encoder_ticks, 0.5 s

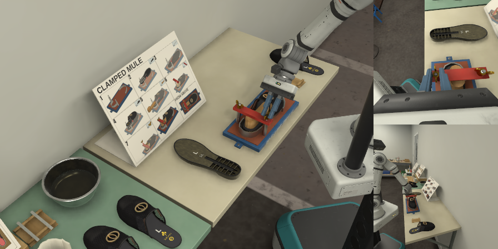R joints -56 9 140 67 44 46, 137 374 118, -46 47 -75, 72 70 0, 16. Torso joints 474. Base. Camera -956 851 1156, 72 -13 -68, -18 -98 0
1409,2152,3640,2814,2554,2573,16,474,0,0,2048

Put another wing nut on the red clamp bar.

1406,2146,3649,2830,2540,2578,28,474,0,0,2048
